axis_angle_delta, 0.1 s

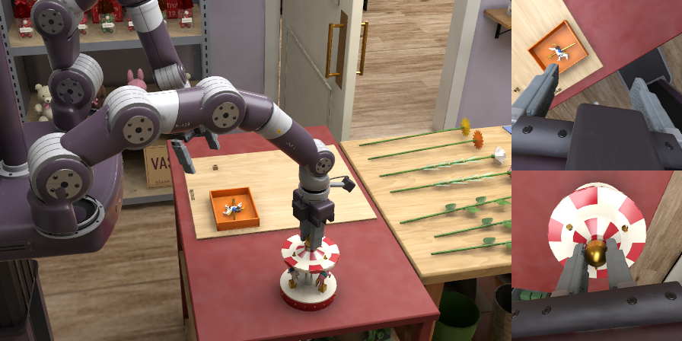R 569 -74 166, 1 0 -100, 41 -91 0, 26. L 338 141 283, 28 -5 -96, -65 -74 -16, 94. Base. Camera 253 -1186 1093, 14 83 -54, 99 -16 1

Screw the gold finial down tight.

right position: 0.0 0.0 0.0; rotation: 0.21 0.23 0.95 0.2; gripper: 4.1
left position: 0.0 0.0 0.0
base: 0.0 0.0 0.0
